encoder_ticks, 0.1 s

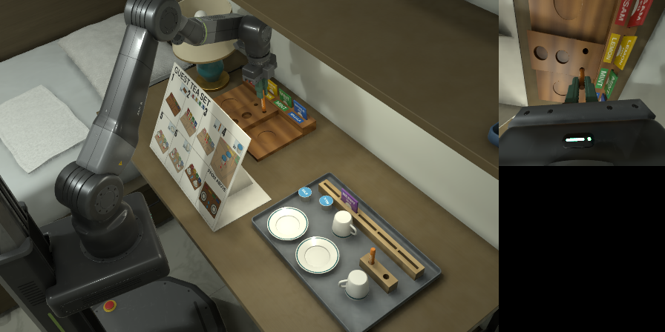R joints -34 56 58 0 66 97, 624 302 112, -1 0 -100, 89 45 -1, 11. Torso joints 451. Base. Camera 187 -904 1126, 20 66 -72, 92 -38 -10
1661,2688,2713,2047,2795,3151,11,451,0,0,2048

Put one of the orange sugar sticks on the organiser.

1662,2692,2715,2048,2789,3151,0,451,0,0,2048
